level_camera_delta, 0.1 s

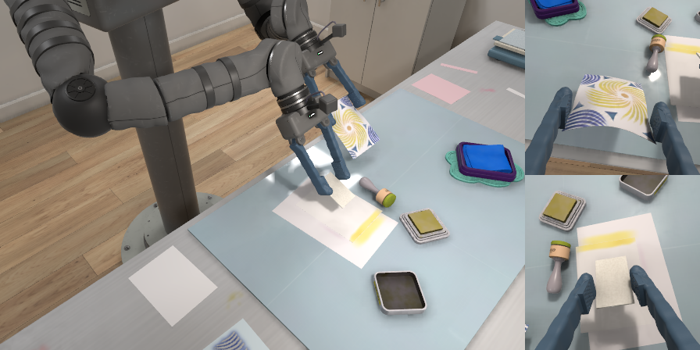R 133 566 567, 44 80 -41, -68 0 -73, 43. L 182 547 776, 50 69 -52, -72 0 -69, 96. Camera 1424, -1 70 72, 100 1 0

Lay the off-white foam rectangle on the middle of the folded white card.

R509500502500499500497 L500500500500500500499
